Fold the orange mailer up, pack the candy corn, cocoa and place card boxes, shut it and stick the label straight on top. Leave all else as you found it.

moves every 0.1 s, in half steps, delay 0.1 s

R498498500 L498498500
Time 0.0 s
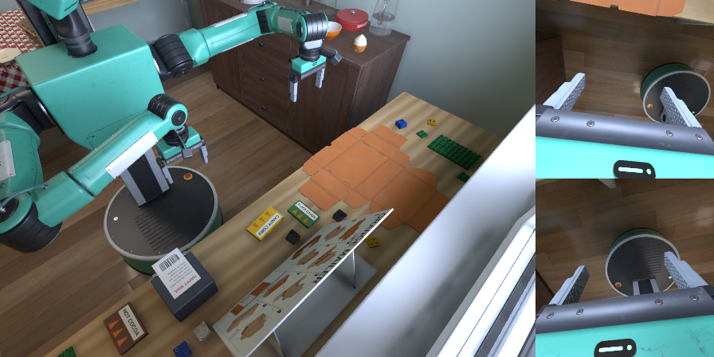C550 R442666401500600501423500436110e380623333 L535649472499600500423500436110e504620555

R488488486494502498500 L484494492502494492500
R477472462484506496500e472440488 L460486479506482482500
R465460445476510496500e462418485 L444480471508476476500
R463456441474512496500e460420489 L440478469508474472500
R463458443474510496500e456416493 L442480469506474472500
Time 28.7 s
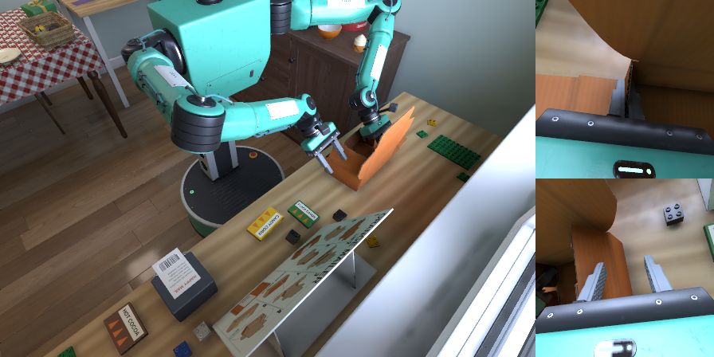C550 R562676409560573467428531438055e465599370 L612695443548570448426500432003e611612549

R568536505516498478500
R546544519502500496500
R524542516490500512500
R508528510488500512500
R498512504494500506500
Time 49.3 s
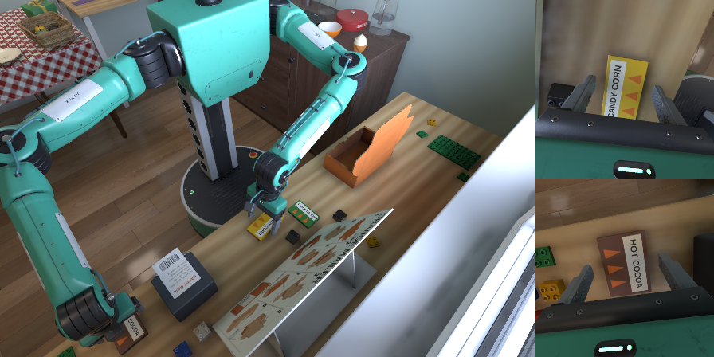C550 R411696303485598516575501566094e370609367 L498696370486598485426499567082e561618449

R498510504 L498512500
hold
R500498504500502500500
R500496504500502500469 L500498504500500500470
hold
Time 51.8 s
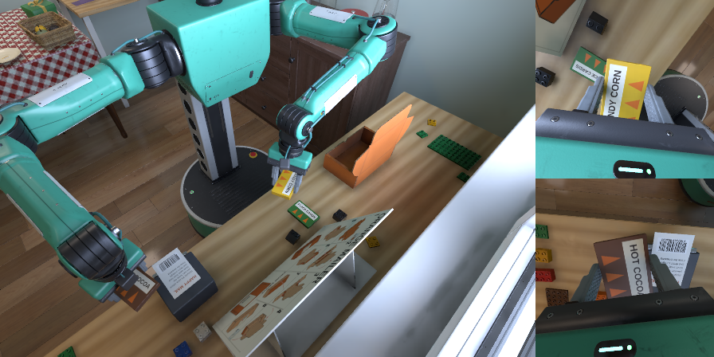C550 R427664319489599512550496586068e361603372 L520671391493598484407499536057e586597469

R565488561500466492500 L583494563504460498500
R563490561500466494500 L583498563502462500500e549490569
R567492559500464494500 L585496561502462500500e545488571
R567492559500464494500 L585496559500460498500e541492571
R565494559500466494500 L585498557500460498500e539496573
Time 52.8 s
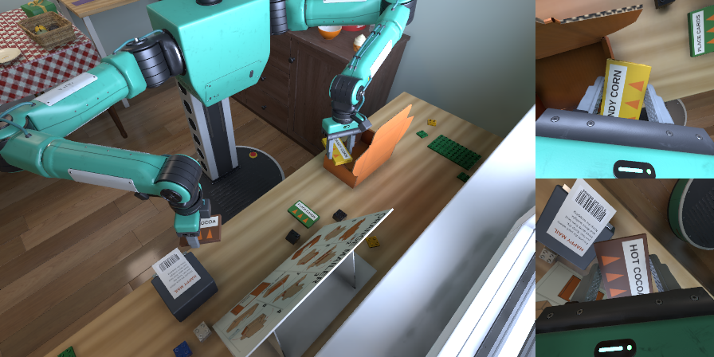C550 R461661350494600505487494599068e374599366 L564670422506598484406500465057e607593510

R567496557498466494500e552492479 L587514551496460498500
R567500557498464496500e554492479 L585524547496462498500
R567500557496464496500 L579536539496464500500
R567500557496466496500 L552552523498478500500
R567500557498466496500 L520564508
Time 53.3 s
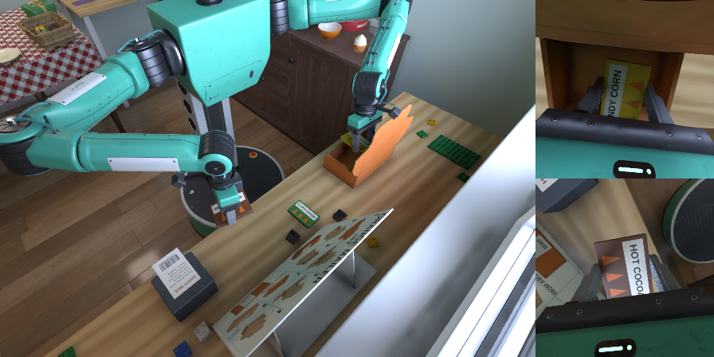C550 R479661365497600501456498590068e389597361 L586677434513598484424499435057e611599525

R565502555498464496500 L500568498
R565504555498464496500 L498568496e500530480
R567502553496466496500 L500556500e498522480
R567502555496466496500 L500540502
R567504555496466496500 L500522500
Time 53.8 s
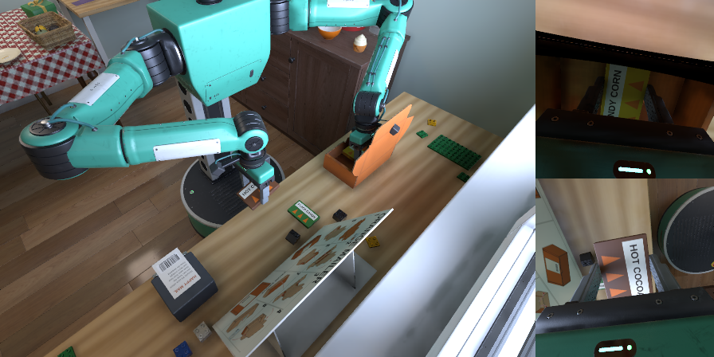C550 R497662379500600498430501571068e409596357 L587694434513598484424500435057e611606521

R567504553496464496500e582496499 L498510500500498500526
R567504553496464498500
R567504553496466498500 L498492502
R567506553496466498500 L496458504
R567508553496464498500 L494424508
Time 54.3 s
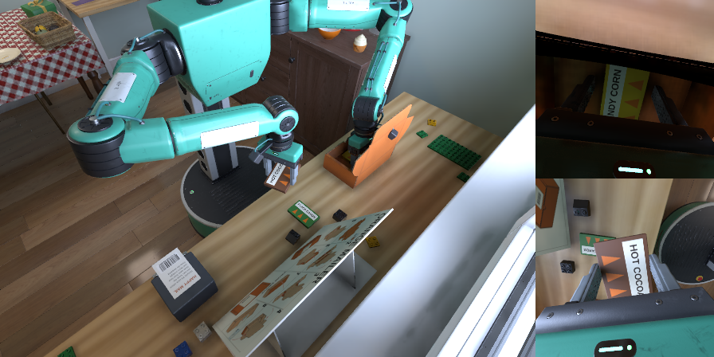C550 R515664393503600496411505545068e431595358 L587696434513598485425500434083e611605522

R567506553494464498500 L492404510e500458520
R567506551494466498500 L492406516500504500468e500454528
R569508551494466498500e584502525 L499420538500516502500
R569508549494466498500e582500529 L513438564502530504500
R569508551494464498500 L529446572500538504500
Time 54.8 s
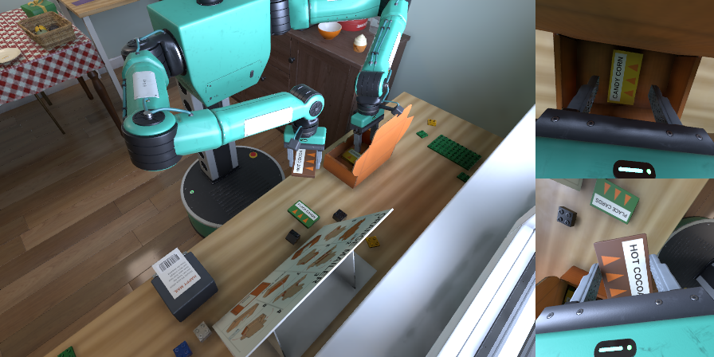C550 R533667407506600493401507514068e453596365 L586674440511598483420499440052e611595535

R569510549494464500500 L543446569500540504500
R569510547494466500500 L557450555500538504500
R569510545494466500500 L567454545500538504500
R569512545494466500500 L573458533498538504500
R567512543494466500500 L580462525498538504500
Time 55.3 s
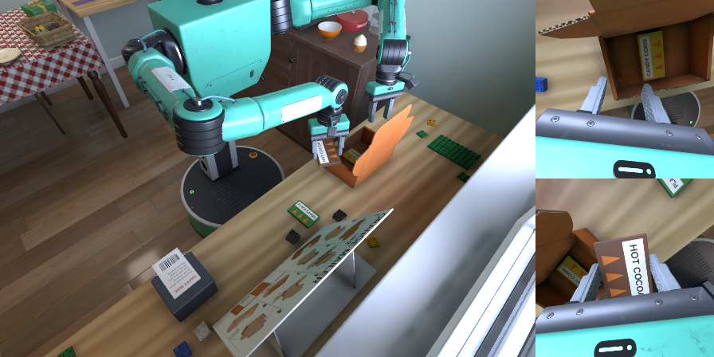C550 R552670420509599489402507481068e473598375 L600661455500598480404494472051e609597559

R569512543492464500500 L584464517496538502500
R569514541492466500500 L578470513496536502500e498496506
R571516541492466500500 L550482507498524500500
R571516539492466500500 L518492502
R571516537492466500500
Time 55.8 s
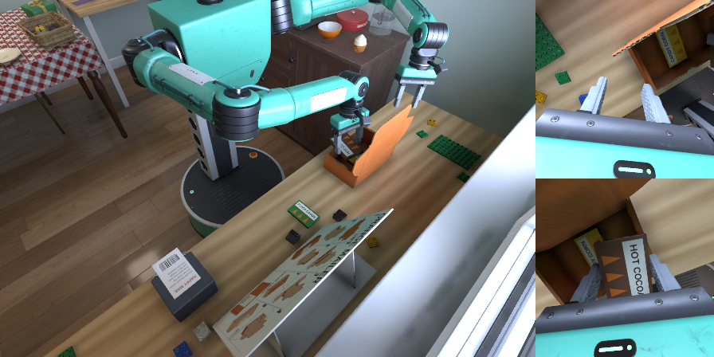C550 R572674431512598486413503451068e490602390 L618655459491597479400491501051e608597562

R567516533492468502500
R542510521496480500500
hold
R498496498500498498500
hold
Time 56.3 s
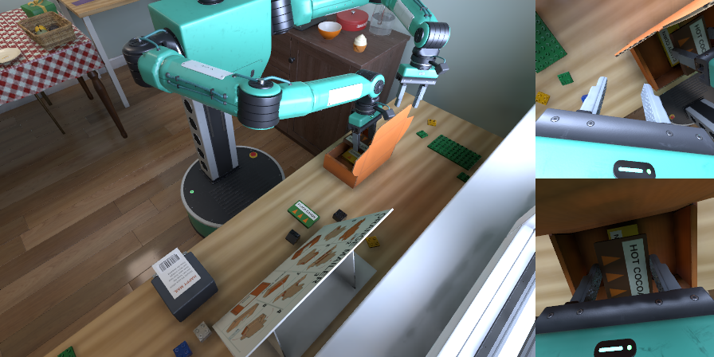C550 R583678437514598485423501436068e497604398 L618655459492597479400491500051e608597562

hold
hold
hold
R494498498 L494496500
hold
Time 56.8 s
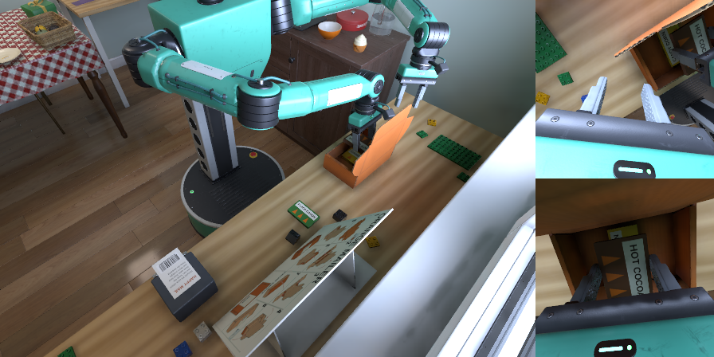C550 R583677437514598485424501435068e497604398 L618655459492597479400492500051e608597562

hold
hold
R498522498
R498548496
R500560496500498500500
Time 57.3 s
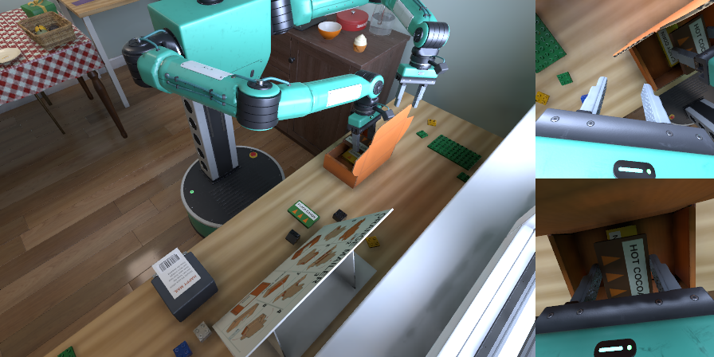C550 R583681436514598485424501435068e497607398 L618654459492597479400492500051e608597562

R500554496
R500544498 L496498500
R498532498
R498518498
R498508498500500500526
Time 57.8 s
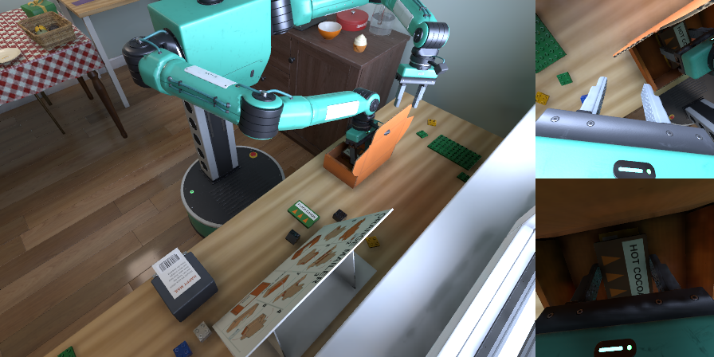C550 R584693436514598485424501435068e497614400 L618654459492597479400492500051e608597562

R498502500
hold
hold
hold
hold
R494464504
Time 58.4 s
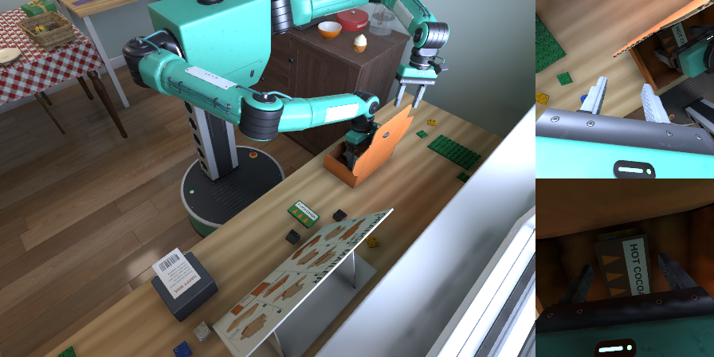C550 R584694435514598485424500435094e498614400 L618654459492597479400492500051e608597562

R490432508
R490418510
R486424506500500500486
R464438479498500498500
R441458453
